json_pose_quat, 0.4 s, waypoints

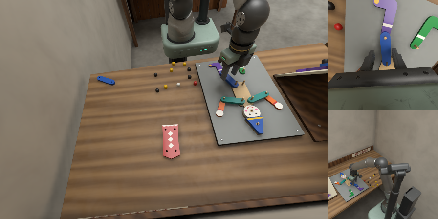R 456 126 56, 0 0 -100, -38 93 0, 41. Camera 853 -127 517, -51 -3 -86, 10 99 -9
{"arm": {"position": [0.456, 0.126, 0.056], "rotation": [0.001, -0.192, 0.981, 0.001], "gripper": 0.041}}

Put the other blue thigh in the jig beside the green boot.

{"arm": {"position": [0.428, -0.016, 0.074], "rotation": [0.001, -0.275, 0.961, -0.001]}}
